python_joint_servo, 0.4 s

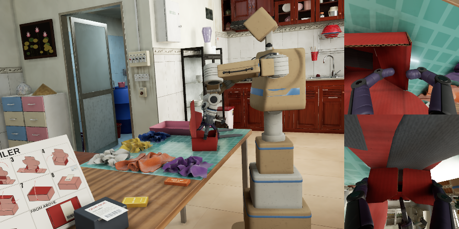R joints 67 43 -103 89 -27 18 -44, 377 -126 834, 2 74 -67, -100 3 0, 126, tips 0 -78 144, 0 71 147. L joints 89 -1 -111 95 -71 -19 95, 381 65 864, 27 1 -96, 1 100 1, 22, tips 0 17 119, 0 -22 130. Torso joints 537. Base. Camera 284 1731 1287, 16 -97 -16, -99 -15 -7
right.servo_j([1.167, 0.750, -1.794, 1.559, -0.463, 0.309, -0.772])
right.gripper.move(0.126)
right.move_thumb(0.000, -0.078, 0.144)
right.move_index(0.000, 0.071, 0.147)
left.servo_j([1.552, -0.014, -1.931, 1.650, -1.246, -0.335, 1.656])
left.gripper.move(0.022)
left.move_thumb(0.000, 0.017, 0.119)
left.move_index(0.000, -0.022, 0.130)
torso.move(0.537)
base.move(0.000, 0.000, 0.000)

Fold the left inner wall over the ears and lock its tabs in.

right.servo_j([1.173, 0.745, -1.795, 1.558, -0.468, 0.314, -0.774])
right.gripper.move(0.117)
right.move_thumb(0.000, -0.063, 0.149)
right.move_index(0.000, 0.048, 0.153)
left.servo_j([1.472, -0.039, -2.045, 1.646, -1.167, -0.603, 1.691])
left.gripper.move(0.023)
left.move_thumb(0.000, 0.023, 0.129)
left.move_index(0.000, -0.019, 0.129)
torso.move(0.536)
